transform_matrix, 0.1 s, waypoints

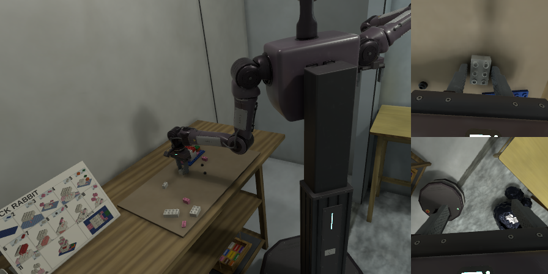R 369 -490 299, 0 0 -100, 0 -100 0, 110. L 343 538 32, 0 0 -100, 77 64 0, 42. Base. Camera -957 487 864, 89 -6 -46, -15 -98 -15
right matrix: 1.000 -0.002 -0.002 0.369 -0.002 -1.000 0.002 -0.490 -0.002 -0.002 -1.000 0.299; gripper: 0.110
left matrix: -0.643 0.766 0.000 0.343 0.766 0.643 0.003 0.538 0.003 0.002 -1.000 0.032; gripper: 0.042
base: 0.000 0.000 0.000

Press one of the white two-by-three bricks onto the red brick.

right matrix: 1.000 -0.002 -0.001 0.369 -0.002 -1.000 0.001 -0.491 -0.001 -0.001 -1.000 0.299
left matrix: -0.643 0.766 -0.001 0.343 0.766 0.643 0.003 0.539 0.003 0.002 -1.000 0.031; gripper: 0.020
